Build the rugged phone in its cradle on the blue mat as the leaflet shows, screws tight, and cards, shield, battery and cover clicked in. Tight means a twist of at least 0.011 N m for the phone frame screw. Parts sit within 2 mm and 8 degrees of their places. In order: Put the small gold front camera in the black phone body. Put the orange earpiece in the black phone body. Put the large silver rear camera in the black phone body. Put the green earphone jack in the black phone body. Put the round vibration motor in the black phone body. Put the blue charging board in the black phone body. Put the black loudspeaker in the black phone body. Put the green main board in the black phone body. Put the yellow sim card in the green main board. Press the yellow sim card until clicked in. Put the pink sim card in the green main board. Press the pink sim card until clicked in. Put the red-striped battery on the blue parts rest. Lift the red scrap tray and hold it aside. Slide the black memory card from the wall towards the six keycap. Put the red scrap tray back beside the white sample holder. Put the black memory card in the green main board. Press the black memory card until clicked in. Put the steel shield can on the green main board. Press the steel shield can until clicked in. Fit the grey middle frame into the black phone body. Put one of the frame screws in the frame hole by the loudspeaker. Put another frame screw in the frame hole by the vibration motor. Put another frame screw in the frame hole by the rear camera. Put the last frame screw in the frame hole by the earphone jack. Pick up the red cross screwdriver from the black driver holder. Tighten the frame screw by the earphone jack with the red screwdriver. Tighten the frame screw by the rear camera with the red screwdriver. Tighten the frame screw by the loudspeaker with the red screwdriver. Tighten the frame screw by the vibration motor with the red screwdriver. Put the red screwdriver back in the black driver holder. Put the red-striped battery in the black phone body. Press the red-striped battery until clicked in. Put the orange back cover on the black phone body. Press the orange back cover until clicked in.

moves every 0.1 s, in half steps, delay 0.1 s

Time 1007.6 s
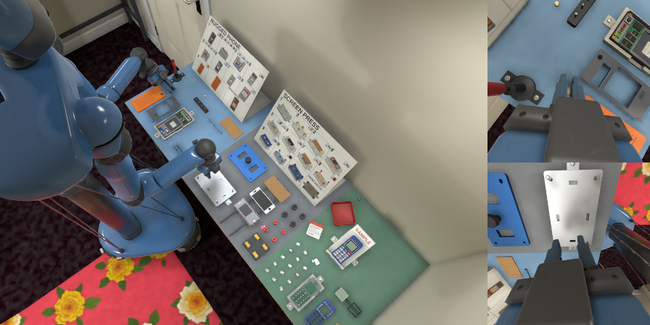C567 R466837384500600500432500426033e392799346 L412854503553580474455500411011e340800443

L477508506502528501500
L478508507502532501500
L479508506501532503500
L478508507501532503500
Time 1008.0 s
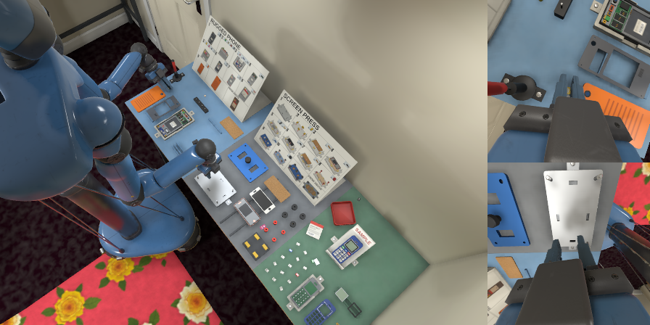C567 R467837384500600500432500426033e392799345 L408854504547580463438501422011e342799448

L480508508500530500500
L479508513500520500500
L477508516502510501500
L476508518502508501500
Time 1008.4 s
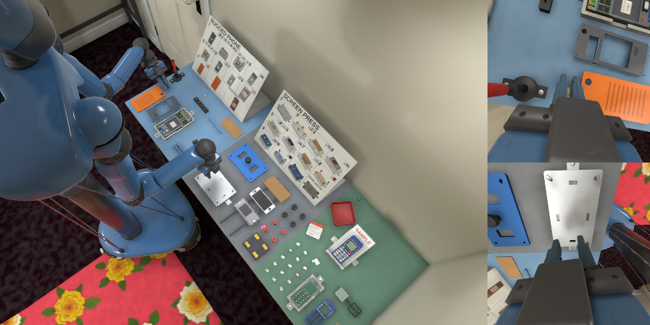C567 R467837384500600500432500426033e392799346 L404854506540580455425500434011e345797456

L477508520502506501500
L477508523501506503500
L479508520
L482508517502502501500
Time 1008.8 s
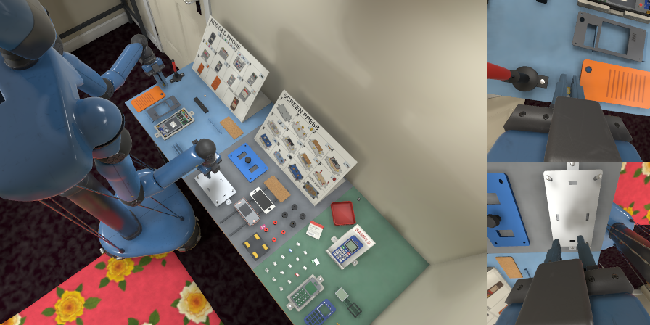C567 R466837384500600500432500426033e392799345 L400854511537580453421500438011e346796460

L486508510
L491508506
hold
hold
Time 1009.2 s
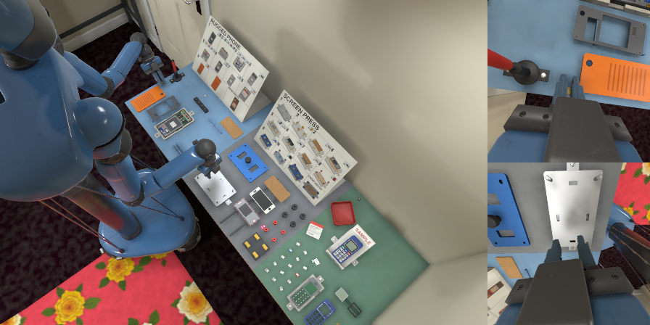C567 R467837384500600500432500426033e392799345 L399854512537580453421500439011e346796462

hold
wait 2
L492508504
L490508508
L489508509
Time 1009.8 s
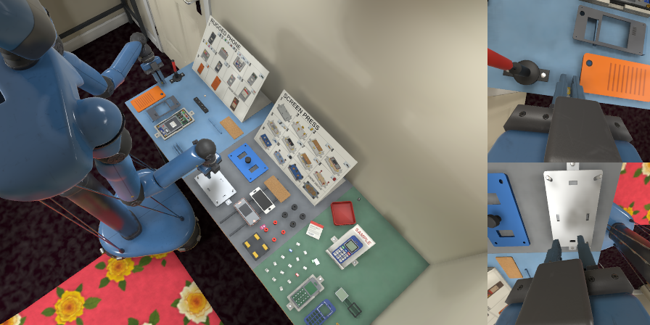C567 R467837384500600500432500426033e392799345 L399854513537580453421500439011e346796462

L490508508
L491508506
hold
hold
